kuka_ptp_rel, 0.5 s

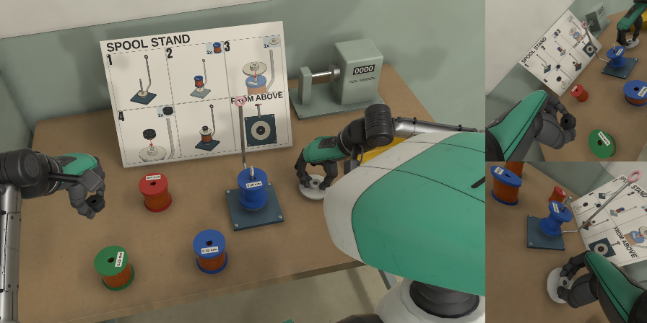R joints 90 52 -66 121 69 -70 26, 523 -76 26, 0 0 -100, 76 65 0, 18, tips 16 32 124, 24 64 125, 6 66 125, -10 43 56, -22 42 51. L joints 141 81 -95 97 109 -79 -16, 535 374 187, 0 -1 -100, -82 57 -1, 15, tips 15 -26 125, 15 -66 125, 6 -45 62, -10 -43 56, -22 -42 51. Torso joints 104. Base. Camera -39 310 795, 65 -25 -72, -40 -91 -5

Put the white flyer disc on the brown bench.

R: PTP_REL {A1 -0.68, A2 0.27, A3 -0.29, A4 0.24, A5 -0.68, A6 0.59, A7 0.05}
R: GRIP(3.6)
R: SET_thumb({thumb_x -1.2, thumb_y 0.0, thumb_z -0.7})
L: GRIP(0.3)
